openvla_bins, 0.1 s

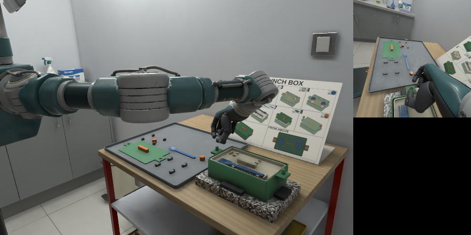R 122 75 777, -30 93 20, -19 -26 95, 11, tips 18 28 107, 18 65 108, 6 43 74, -10 40 66, -21 39 60. Base. Camera 434, -4 -95 -30

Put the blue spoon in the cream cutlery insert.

125 126 133 129 114 121 30 128 128 128 128 128 128 128 128 128 128 128 128 128 128 128 128 128 128
